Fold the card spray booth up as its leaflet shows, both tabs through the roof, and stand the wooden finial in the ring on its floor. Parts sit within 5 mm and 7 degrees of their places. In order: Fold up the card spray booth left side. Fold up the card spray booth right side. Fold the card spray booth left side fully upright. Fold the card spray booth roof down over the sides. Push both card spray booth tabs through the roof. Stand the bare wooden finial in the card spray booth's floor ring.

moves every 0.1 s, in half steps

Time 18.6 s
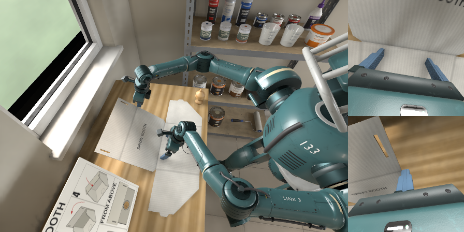C553 R456673391476597505514499599000e535628422 L490696344456590508519500598110e544629273

R476562528 L502480496499502493460
R505530555498500499500 L499446477501498494460
R532500573 L496422453503494495460
R555494572499500497500 L497438428505492491461
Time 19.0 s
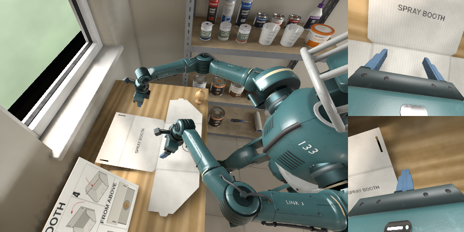C553 R453683400477597503513500599000e538631426 L490688341460591508518499598095e544623268

R571500558500500496500 L497464415505492491500
R581502544500500496500 L497486406505492491500
R586502538500500496500 L496498403505492491500
R588504535498500495500 L496502403504492493500
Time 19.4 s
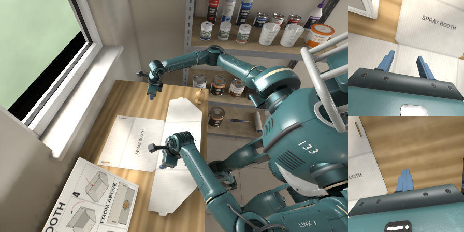C553 R469683412479598503513500599000e553629440 L489681322465593509511495599060e545620249

R588504535498500495500 L496504403504490493500
R590504536500500496500 L497506402505490491500
R591504534500500496500 L497506402505492491500
R589504533498500495500 L499504402504492493500
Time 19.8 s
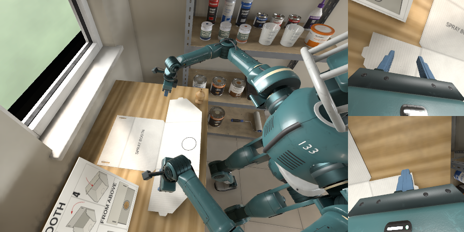C553 R489683420482598503513500599000e570626450 L489682300470595510504490599060e551621233

R588504535498500495500 L497504402504492493500
R587504536500500496500 L496504403504492493500
R583504532500500496500 L497504410504492493500
R549502519 L499502445
